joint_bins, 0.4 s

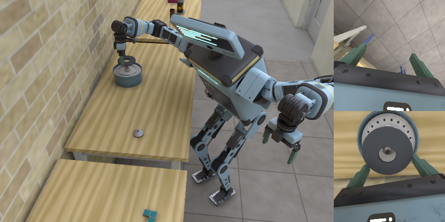R joints 142 86 -93 101 -85 109 -133, 410 -529 155, -1 -1 -100, 50 86 -1, 107. L joints 66 126 -24 106 122 -97 0, 288 557 256, 0 0 -100, 0 100 0, 110. Torso joints 363. Base. Camera 1036 963 1081, -41 -64 -65, -84 54 0

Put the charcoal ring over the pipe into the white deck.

120 131 125 131 125 117 127 237 128 128 128 128 128 128 128 255 128 128 128 128
